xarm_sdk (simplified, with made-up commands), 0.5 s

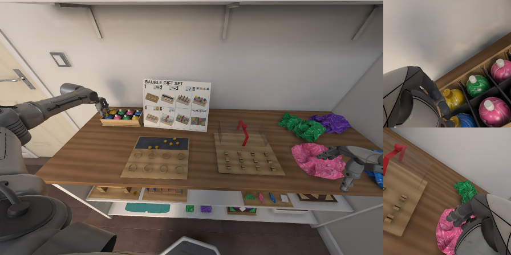R 478 -399 959, 0 0 -100, 100 0 0, 104, tips 9 -10 133, 25 112 135, 6 113 135, -11 113 131. L 668 737 878, 0 0 -100, -96 -29 0, 3, tips 18 -37 121, 19 -64 122, 7 -47 73, -11 -45 65. Base. Head 14 42. Camera 136 21 1373, 72 18 -67, 24 -97 0
right.set_servo_cartesian([477.9, -399.4, 958.9, -179.9, 0.1, 90.0])
right.set_gripper_position(850)
right.move_thumb(8.8, -10.0, 133.1)
right.move_index(24.9, 112.3, 134.9)
right.move_middle(6.5, 112.7, 135.3)
right.move_ring(-11.4, 113.1, 131.3)
left.set_servo_cartesian([667.7, 737.1, 877.9, 180.0, -0.2, -73.1])
left.set_gripper_position(23)
left.move_thumb(17.5, -36.8, 121.1)
left.move_index(19.1, -64.3, 121.9)
left.move_middle(7.4, -47.3, 73.2)
left.move_ring(-10.7, -44.6, 65.1)
base.move(0.0, 0.0, 0.0)
head.move(14.0, 42.0)

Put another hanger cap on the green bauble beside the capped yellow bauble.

right.set_servo_cartesian([477.4, -399.7, 958.9, -179.9, 0.1, 90.0])
right.move_thumb(8.8, -9.9, 133.1)
right.move_index(24.9, 112.2, 134.9)
right.move_ring(-11.4, 113.0, 131.4)
left.set_servo_cartesian([651.3, 653.3, 898.8, 180.1, 0.1, -89.7])
left.set_gripper_position(123)
left.move_thumb(16.1, -28.4, 121.9)
left.move_index(17.8, -72.8, 123.5)
left.move_middle(6.3, -47.3, 79.2)
left.move_ring(-10.7, -43.9, 71.2)
base.move(0.0, -0.1, 0.0)
